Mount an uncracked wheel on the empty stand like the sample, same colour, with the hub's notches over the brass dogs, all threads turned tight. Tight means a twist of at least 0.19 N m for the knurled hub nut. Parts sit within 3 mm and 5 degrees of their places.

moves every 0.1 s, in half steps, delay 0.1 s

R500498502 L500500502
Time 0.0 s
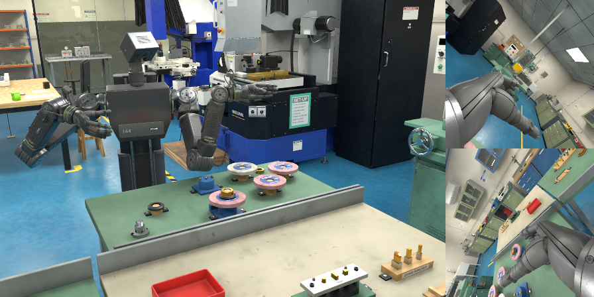C517 R401582590597505523519538410080t513490603i518589604m503590605r489590602l476588586e310623636 L544571661585500447447502415081t513510603i518411604m503410605r489410602l476412586e472645664

R500496502 L500496502
R500488502e502490498 L500490502e500490500
R500478502e502478500 L502478502e500478500
R501464504e502464500 L501464504e500466502
R501452504e502454500 L501452504e500452500
R501440504e503444496 L499440504e501442496
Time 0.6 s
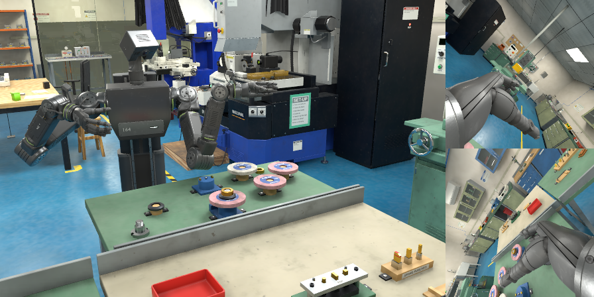C517 R401579590597505523520538410080t513490603i518589604m503590605r489590602l476588586e310621635 L544569661585500447447502415081t513510603i518411604m503410605r489410602l476412586e472642664

R500432502e503438494 L499432504e503434492
R500430502e503438494 L500432502e503434492
R500434502e503440496 L500436502e503438496
R500438502e502442498 L500440502e500442498
R500444502e502444500 L500444502e498446502
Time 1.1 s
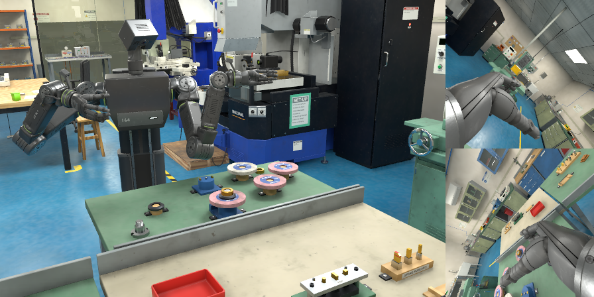C517 R401567590597505523519538410080t513490603i518589604m503590605r489590602l476588586e311609635 L544556661585500447447502415081t513510603i518411604m503410605r489410602l476412586e472630663

R499444504e502444500 L501444504e498444502
R499442504e502444500 L502442502e500444502
R501438504e502442498 L501440504e500442500
R502440502e502442498 L500442502e500444502
R502442502e502442498 L500442502e498444500
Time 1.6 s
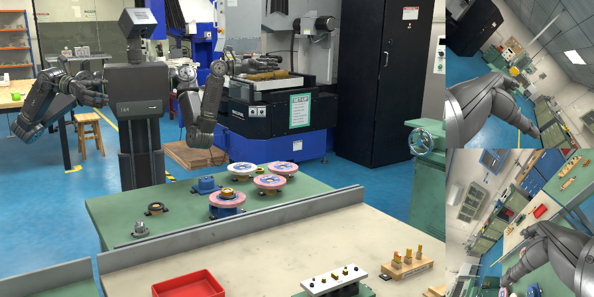C517 R401555590597505523519538410080t513490603i518589604m503590605r489590602l476588586e311597635 L544545661585500447447502415081t513510603i518411604m503410605r489410602l476412586e473618663

R500442502e502442498 L500442502e498444500
R499444504e500444500 L499444504e498446502
R499444504e500444500 L499444504e498446502
R499442504e502444498 L501442504e500444500
R500442502e502444498 L502444502e500444500
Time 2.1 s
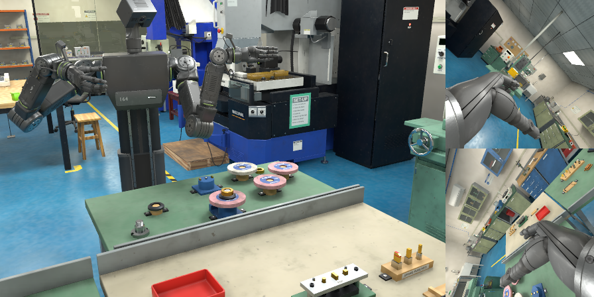C517 R401544590597505523519538410080t513490603i518589604m503590605r489590602l476588586e311586635 L544533661585500447447502415081t513510603i518411604m503410605r489410602l476412586e472607663

R500442502e502444498 L502444502e500444500
R502444502e502446500 L500446502e498446502
R501442504e502444498 L499442504e498444500
R501442504e502444500 L499444504e498444502
R499448504e500446502 L499448504e497450506
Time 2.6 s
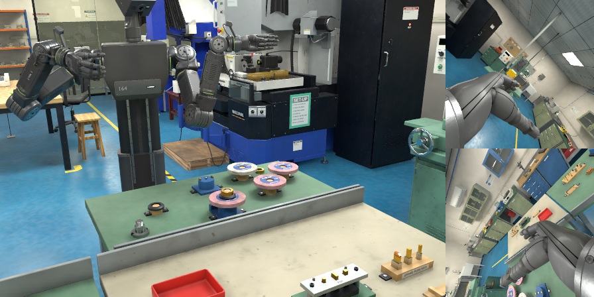C517 R401533590597505523519538410080t513490603i518589604m503590605r489590602l476588586e311575635 L544522661585500447447502415081t513510603i518411604m503410605r489410602l476412586e472596663

R500458502e499454506 L501460504e494460511
R500472502e499468504 L501472504e495472509
hold
L500494502
hold
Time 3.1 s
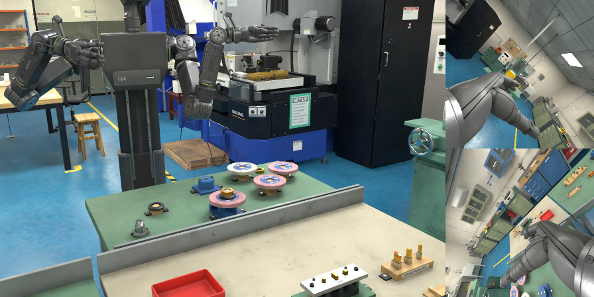C517 R401525590597505523520538410080t513490603i518589604m503590605r489590602l476588586e310567636 L544515661585500447447502415081t513510603i518411604m503410605r489410602l476412586e472588664

hold
hold
hold
hold
B504499507
B511497522
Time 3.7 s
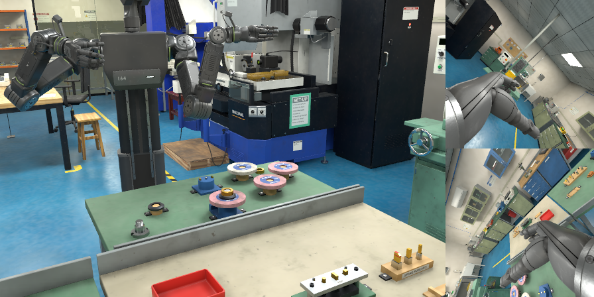C517 R401525590597505523519538410080t513490603i518589604m503590605r489590602l476588586e310566636 L544515661585500447447502415081t513510603i518411604m503410605r489410602l476412586e471588664

R502500500 B520496541
B528495556
B533494565
B534493568
B532493565
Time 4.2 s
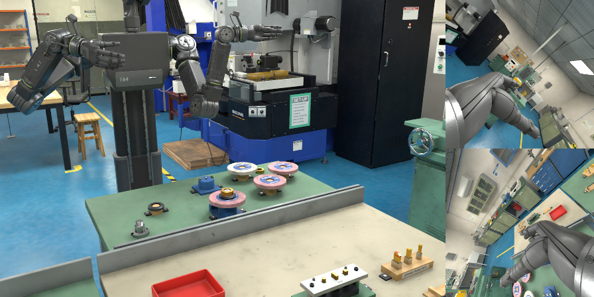C517 R421525581593505537533538414080t513490603i518589604m503590605r489590602l476588586e325566612 L552515672592500460460502408081t513510603i518411604m503410605r489410602l476412586e480588665

B528494556
B520496541
B511498522
hold
hold
